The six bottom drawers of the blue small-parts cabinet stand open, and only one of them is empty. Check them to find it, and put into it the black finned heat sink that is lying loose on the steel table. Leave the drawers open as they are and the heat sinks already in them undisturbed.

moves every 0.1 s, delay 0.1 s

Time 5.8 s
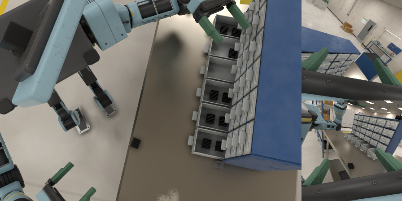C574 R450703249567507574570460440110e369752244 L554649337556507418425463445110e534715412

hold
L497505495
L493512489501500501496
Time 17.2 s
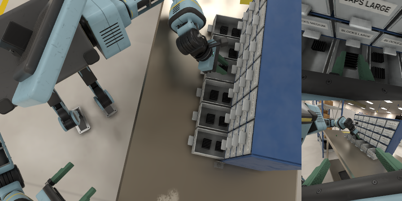C574 R450703249567507574570460440110e369752244 L573735349573567484479500402029e522712432

L502523500
L501519500
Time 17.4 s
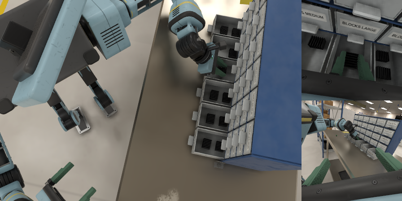C574 R450703249567507574570460440110e369752244 L574741349573567485480500402029e522713433

L500513500
L500508500
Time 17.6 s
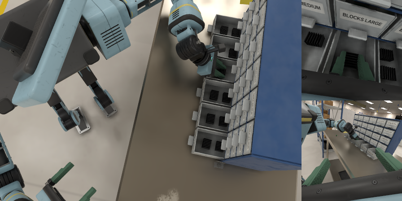C574 R450703249567507574570460440110e369752244 L574744349573567485480500402029e521713433

L500504500
hold
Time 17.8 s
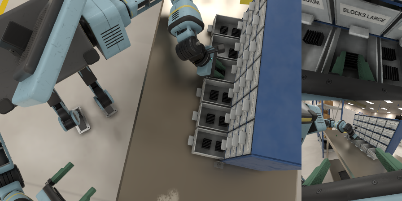C574 R450703249567507574570460440110e369752244 L574746349573567485480500402029e521713433

hold
L500500500500500500511
hold
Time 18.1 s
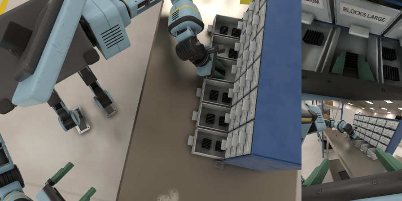C574 R450703249567507574570460440110e369752244 L574746349573567485480500402029e521713433

hold
hold
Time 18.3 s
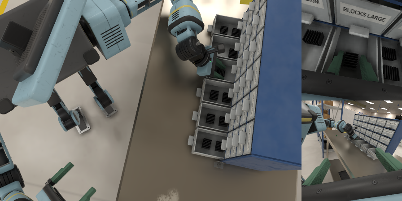C574 R450703249567507574570460440110e369752244 L574746349573567485480500402040e521713433

L499495500
L496485501
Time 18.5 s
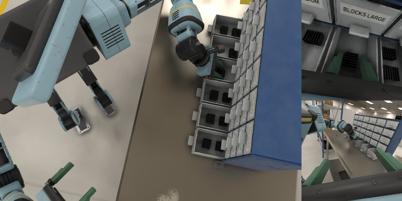C574 R450703249567507574570460440110e369752244 L574746349573567485480500402040e521713433

L493473501
L490463502500500499500
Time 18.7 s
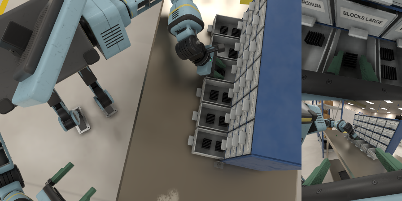C574 R450703249567507574570460440110e369752244 L573743349573567485480500402040e521713433

L487458503499500496540
L486457503499500493540
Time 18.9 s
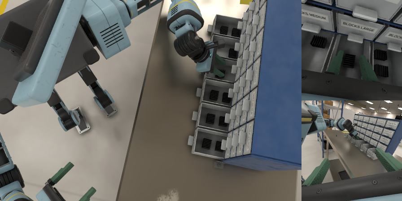C574 R450703249567507574570460440110e369752244 L571735350573567485480500402040e521713433

L488461503499500492540
L490470502499500494540
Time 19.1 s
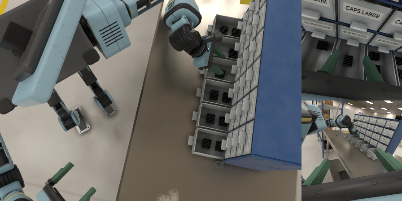C574 R450703249567507574570460440110e369752244 L568725350576563484480500402064e522713433

L493481502499500496532
L498492501
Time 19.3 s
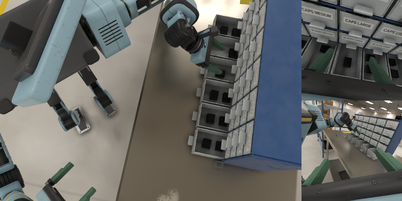C574 R450703249567507574570460440110e369752244 L566718351579559483480500402093e522713432

L500498500
hold
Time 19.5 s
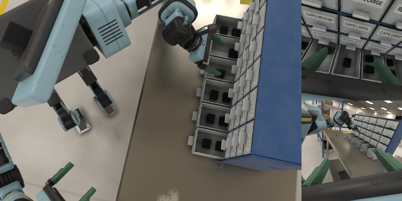C574 R450703249567507574570460440110e369752244 L565716351580557483480500402110e522713432

hold
hold
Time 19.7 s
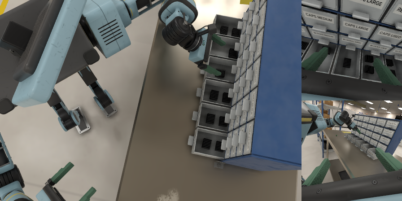C574 R450703249567507574570460440110e369752244 L565716351580557483480500402110e522713432

hold
hold
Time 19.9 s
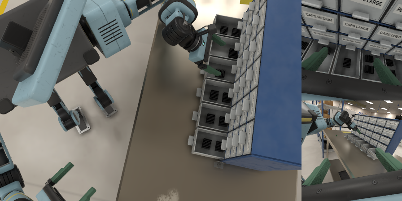C574 R450703249567507574570460440110e369752244 L565716351580557483480500402110e522713432

hold
hold
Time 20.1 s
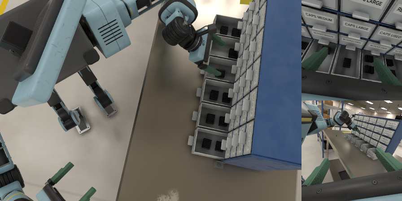C574 R450703249567507574570460440110e369752244 L565716351580557483480500402110e522713432

hold
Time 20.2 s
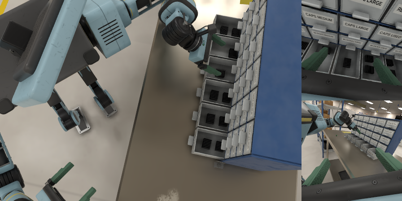C574 R450703249567507574570460440110e369752244 L565716351580557483480500402110e522713432

hold
hold
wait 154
done
